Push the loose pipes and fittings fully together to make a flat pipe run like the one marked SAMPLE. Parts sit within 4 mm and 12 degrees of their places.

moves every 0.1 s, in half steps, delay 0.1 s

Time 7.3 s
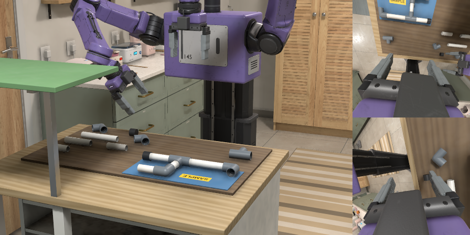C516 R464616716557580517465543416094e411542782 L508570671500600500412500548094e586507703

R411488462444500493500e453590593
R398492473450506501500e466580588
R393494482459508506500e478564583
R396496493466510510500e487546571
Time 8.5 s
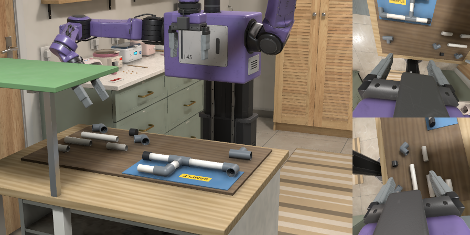C516 R432614711552582476459500409094e403562807 L508571671500600500412500548094e585507703

R502518501500500500460 L513524497500516500460
R502536501500500500460 L527550493500534500460
R502560501500500500460 L545582487500556500469
R502568499500502500481 L554598483500568500500e557552449
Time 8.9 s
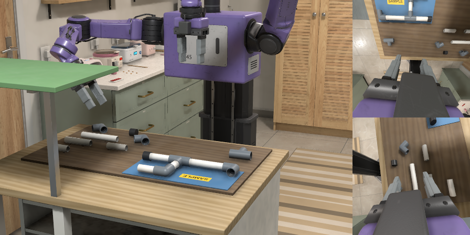C516 R432619711552582476459500409052e403563807 L512578670500600500422500562045e590510700

R502564501 L559608480500574500500e562564446
R500550500 L560610483500576500500e561570448
R500528500 L560610483500578500500e559574456
R500512500 L560610485500578500500e558576461
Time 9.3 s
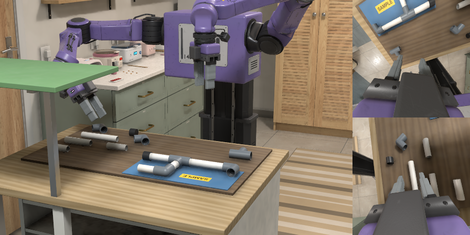C516 R432629711552582476458500409042e403565806 L522597667500600500458500591045e600522690

L560612483500578500500e554578467
L560612483500578500500e553580473
L558610482500576500500
L556606484498574499500
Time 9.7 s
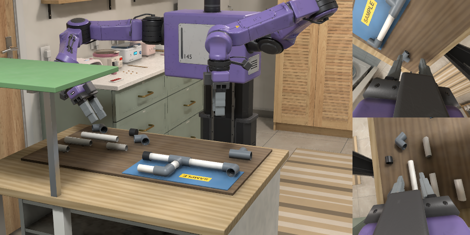C516 R433629711552582476458500409042e403565806 L533617664500600501504499600045e610536685

L549590486498562499500
L540570490498550499500
L524542494500530500500
hold
